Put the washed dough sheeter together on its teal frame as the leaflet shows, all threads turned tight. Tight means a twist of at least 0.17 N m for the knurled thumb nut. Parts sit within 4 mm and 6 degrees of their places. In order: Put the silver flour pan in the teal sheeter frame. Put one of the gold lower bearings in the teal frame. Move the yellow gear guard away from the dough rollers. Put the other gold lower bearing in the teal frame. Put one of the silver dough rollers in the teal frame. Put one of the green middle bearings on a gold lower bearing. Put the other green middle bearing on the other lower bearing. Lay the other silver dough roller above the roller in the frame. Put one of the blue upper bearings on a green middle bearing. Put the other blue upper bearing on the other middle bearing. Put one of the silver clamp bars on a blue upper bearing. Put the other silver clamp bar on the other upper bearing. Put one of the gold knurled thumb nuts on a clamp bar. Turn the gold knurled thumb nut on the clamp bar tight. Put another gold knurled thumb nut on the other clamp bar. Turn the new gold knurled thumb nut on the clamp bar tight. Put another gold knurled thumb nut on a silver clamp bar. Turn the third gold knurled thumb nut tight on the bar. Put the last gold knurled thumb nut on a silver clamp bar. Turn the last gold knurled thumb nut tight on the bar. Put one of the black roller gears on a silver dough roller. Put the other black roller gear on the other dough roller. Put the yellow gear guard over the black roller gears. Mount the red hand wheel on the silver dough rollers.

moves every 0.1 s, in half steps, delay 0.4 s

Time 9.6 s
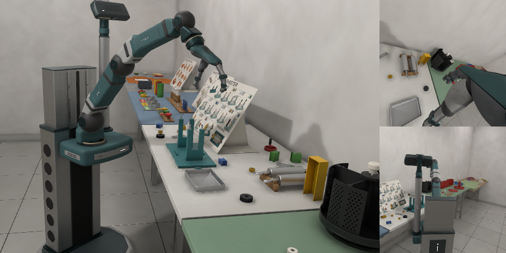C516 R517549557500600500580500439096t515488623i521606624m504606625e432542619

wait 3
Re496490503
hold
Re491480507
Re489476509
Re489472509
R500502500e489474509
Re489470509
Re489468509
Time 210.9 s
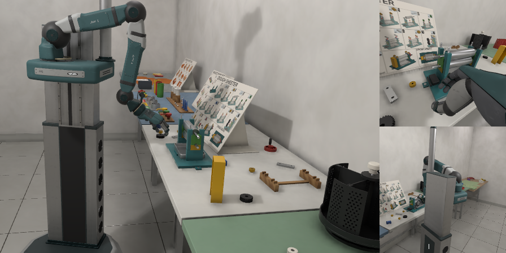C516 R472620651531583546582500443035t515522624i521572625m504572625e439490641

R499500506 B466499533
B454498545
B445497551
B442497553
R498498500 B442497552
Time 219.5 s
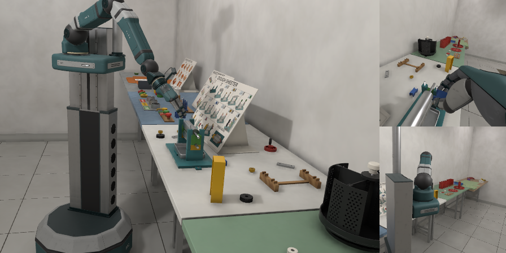C516 R495587610553584512522500403018t515530624i521563625m505563625e411481672

hold
R511490493 B500500500
R524482487
R539490479498498500500
R552502472496498498500
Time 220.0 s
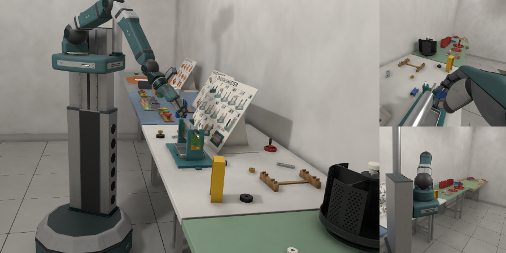C516 R495587611553584513523500403018t515530624i521563625m505563625e412481672

R556512469498498498500
R550514472498498498500
R532518482t502517495m499494497
R515522490
R505524495
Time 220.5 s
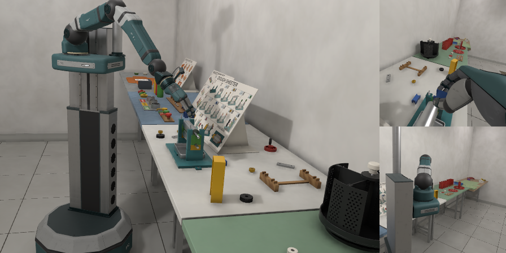C516 R507586605553584513524499403018t515530624i521563625m505563625e415491671

R500524498
R500520500
R500516500
R498510500
hold
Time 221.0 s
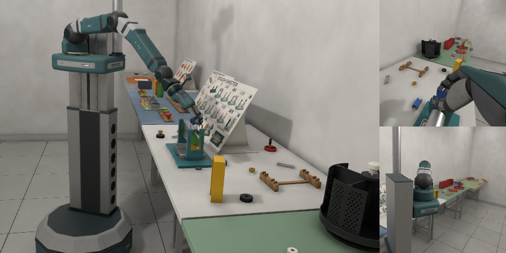C516 R512592602554583512525498403018t516530624i521563625m503563625e417501669

hold
hold
R500504500496498500500
R502508498494496501500
R500510500
R500506500
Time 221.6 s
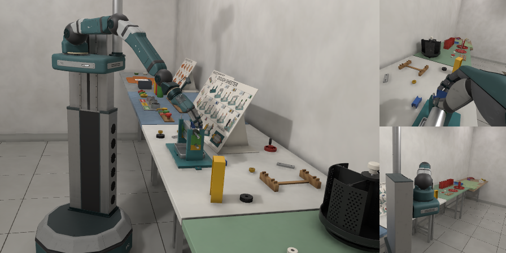C516 R512594602554583512525498403018t516530624i521563625m503563625e418503669

hold
R500502498
R500502500
R500502502
hold
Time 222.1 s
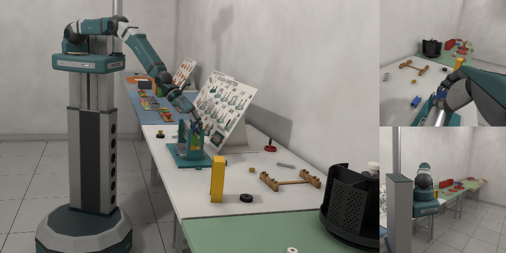C516 R512596602553584511527496404018t516530624i521563625m503563625e418504669

R498504502
hold
R498504500t500516495m501495498
R500500496
hold
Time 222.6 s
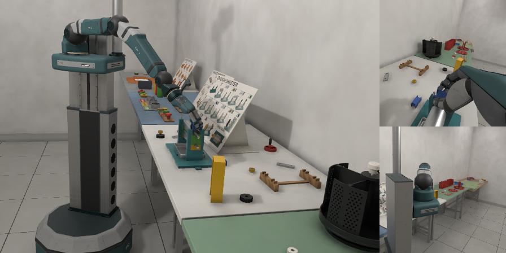C516 R512596602554584511527496404018t516531624i521564625m503563625e418504669

hold
R502500500
R500500502
hold
hold
